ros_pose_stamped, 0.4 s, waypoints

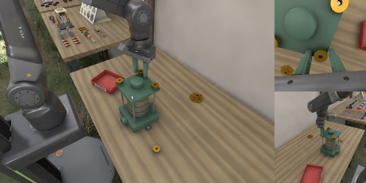R 471 -126 215, 0 0 -100, -39 92 0, 37. Camera 206 -574 604, 34 63 -70, 86 -51 -4
pose: {position: {x: 0.4705, y: -0.1262, z: 0.2149}, orientation: {x: 0.200, y: -0.980, z: -0.001, w: 0.001}}
gripper: {position: 0.0368}

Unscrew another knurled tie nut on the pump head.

pose: {position: {x: 0.4706, y: -0.1259, z: 0.2149}, orientation: {x: 0.044, y: -0.999, z: -0.001, w: 0.001}}
gripper: {position: 0.0000}
